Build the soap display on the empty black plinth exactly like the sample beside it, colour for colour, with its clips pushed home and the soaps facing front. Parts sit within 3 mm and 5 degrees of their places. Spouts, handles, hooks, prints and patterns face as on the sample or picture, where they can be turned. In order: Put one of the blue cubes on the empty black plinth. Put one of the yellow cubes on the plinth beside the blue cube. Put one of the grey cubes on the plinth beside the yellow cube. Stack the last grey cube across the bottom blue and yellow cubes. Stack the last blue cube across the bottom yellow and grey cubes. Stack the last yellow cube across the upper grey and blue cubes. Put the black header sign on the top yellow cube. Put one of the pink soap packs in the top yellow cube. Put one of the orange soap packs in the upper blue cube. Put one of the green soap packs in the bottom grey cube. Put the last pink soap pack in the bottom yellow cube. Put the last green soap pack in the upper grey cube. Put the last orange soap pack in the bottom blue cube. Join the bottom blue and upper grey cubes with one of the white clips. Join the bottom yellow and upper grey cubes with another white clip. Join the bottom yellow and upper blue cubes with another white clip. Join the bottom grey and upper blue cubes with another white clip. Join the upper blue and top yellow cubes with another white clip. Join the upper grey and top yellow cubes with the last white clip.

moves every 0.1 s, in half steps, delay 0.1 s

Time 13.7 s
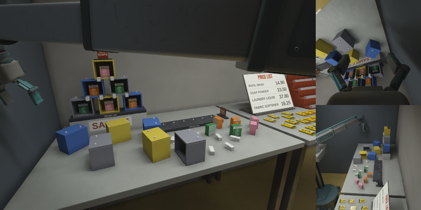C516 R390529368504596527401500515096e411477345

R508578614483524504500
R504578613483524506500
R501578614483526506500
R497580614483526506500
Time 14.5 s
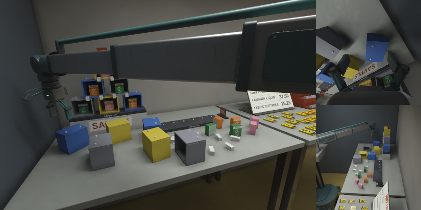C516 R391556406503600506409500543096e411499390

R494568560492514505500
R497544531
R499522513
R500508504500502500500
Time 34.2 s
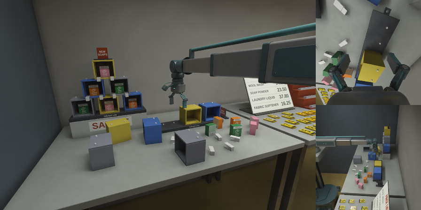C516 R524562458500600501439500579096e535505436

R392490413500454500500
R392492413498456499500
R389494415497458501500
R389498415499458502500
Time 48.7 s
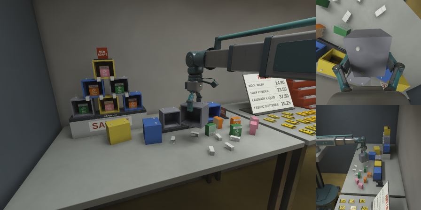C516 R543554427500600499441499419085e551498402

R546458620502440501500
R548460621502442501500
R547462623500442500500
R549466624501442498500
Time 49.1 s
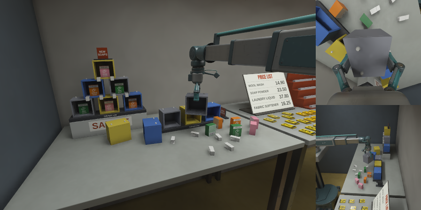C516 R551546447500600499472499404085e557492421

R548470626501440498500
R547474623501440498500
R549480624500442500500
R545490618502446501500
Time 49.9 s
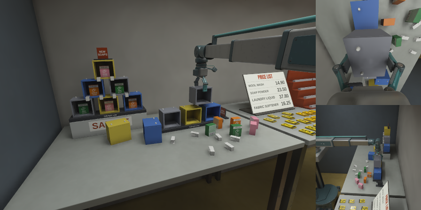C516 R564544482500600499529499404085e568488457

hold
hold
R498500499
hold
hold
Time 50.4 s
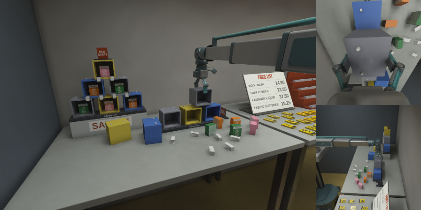C516 R565546482500600500529500404085e569490458

R500506500
R500512500
R500516500499498497500
R500514500
R500510500
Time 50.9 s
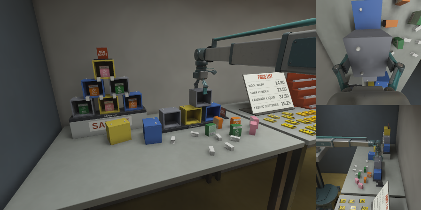C516 R565548482501600500530499404085e569492458

R501504498500500500500
hold
hold
R500502500500500500500
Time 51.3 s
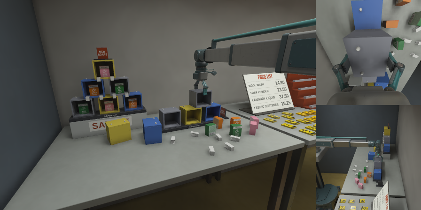C516 R565549482501600500530499405085e569493458

hold
R500502500500500500511
hold
hold
hold
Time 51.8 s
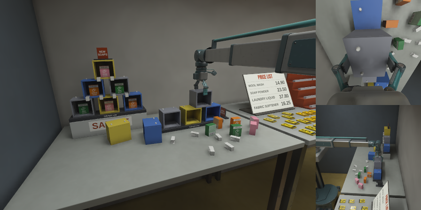C516 R565549482501600500530499405091e569493458

hold
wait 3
R500474500
R493450497500504500500
R460442480500522500500
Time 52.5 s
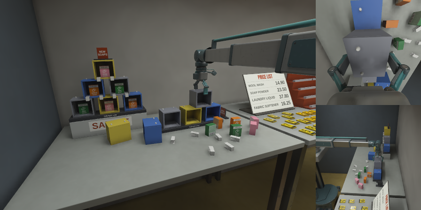C516 R565548482501600500530499405096e569492458

R423456460500542500500
R393478444500558500500
R380494439500566500500
R378510438499572502500
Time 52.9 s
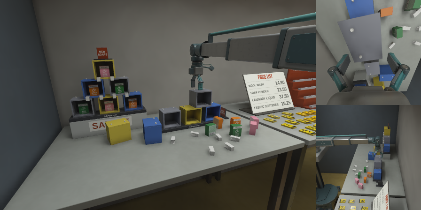C516 R555541477501600500512500401096e560486453

R378524438499574502500
R382540440500576500500
R384550440500576500500
R387556437500574500500
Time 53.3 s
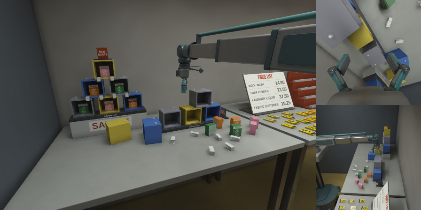C516 R535544467501600499470500404096e543488444

R391556432500574500500
R393554427500572500500
R395550421500572500500
R396550419499570502500
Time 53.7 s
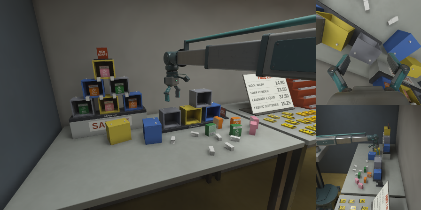C516 R516553457501600499434500425096e526496434

R397546418499568502500
R399546416501568503500
R403546418502566501500
R421548431500554500500
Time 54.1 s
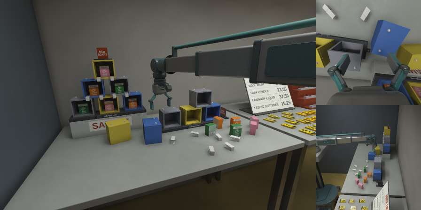C516 R499561443500600499410500457096e511503422

R444548451500538500500
R470538473
hold
hold
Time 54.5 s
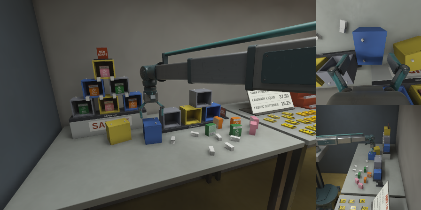C516 R488569434501600500402501481096e502510414

hold
hold
R501520503
R499540502499502502500
R499556502
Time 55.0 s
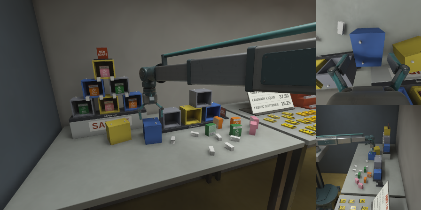C516 R487570433500600500402500482096e502511413

R500556500
R500538500
hold
hold
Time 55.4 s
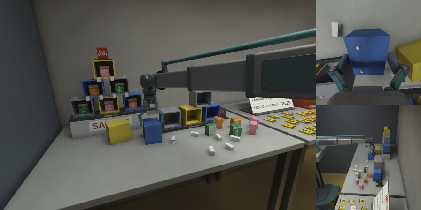C516 R487579434500600499402500483096e502519414

R500500500500500500483
hold
hold
hold
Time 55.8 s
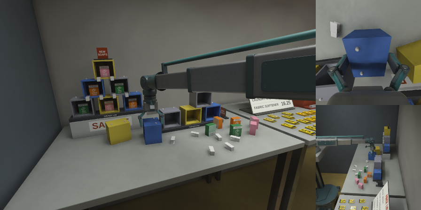C516 R487579434500600499402499483093e502519414

hold
hold
R500500500500500500493
R500500500500500500504
hold
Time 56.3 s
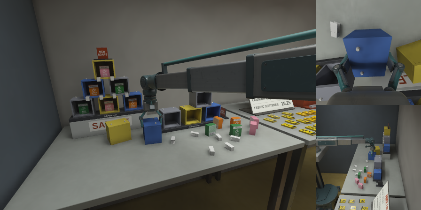C516 R487579434500600499402500483085e502519414

hold
hold
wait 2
R502472501500498500500
R504442501500492500500
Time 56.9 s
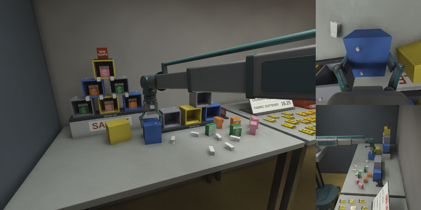C516 R487579434500600499402500483085e502519414

R510408506500472500500
R519390512500450500500
R526384521500432500500
R532386527500424500500
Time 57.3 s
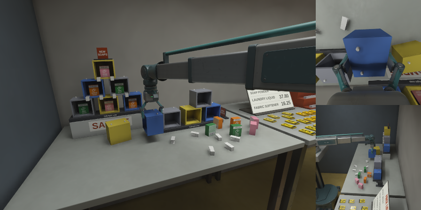C516 R489565435500600499406499465085e503509414

R538396534500420500500
R544408541500418500500
R556428554500418500500
R566446568500418500500
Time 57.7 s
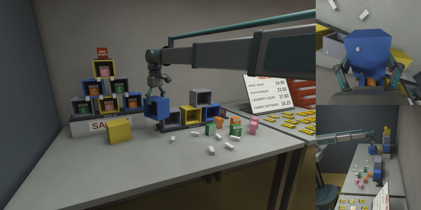C516 R496548441500600499431499427085e508493419

R582468583501420498500
R591484593501420498500
R599492594503420499500
R602494591502420501500
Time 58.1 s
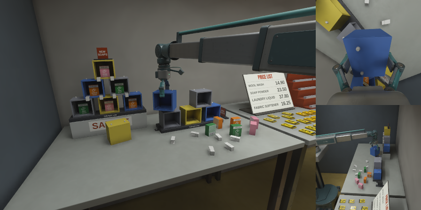C516 R509542454500600499471499404085e519487430

R604492587502420501500
R600492579500422500500
R578512560501438498500
R554530538501458498500
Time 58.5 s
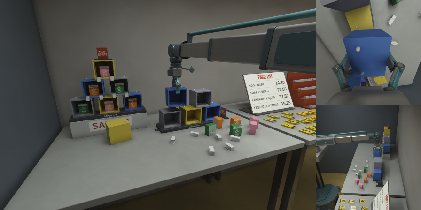C516 R526541468500600500516500401085e534486444

R527532519501478498500
R510520508
hold
hold
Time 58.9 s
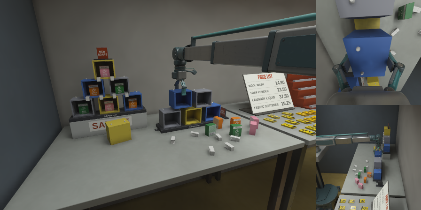C516 R531546472501600500529499404085e539490448

hold
R500506500
R502512501
R502518501
R502518501
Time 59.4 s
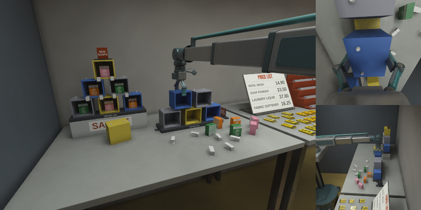C516 R531547472501600500529500404085e539491448

R500512500
hold
hold
R500502500500500500511
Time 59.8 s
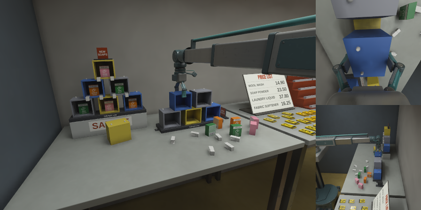C516 R531549472501600500529499404085e539493448

hold
hold
hold
hold
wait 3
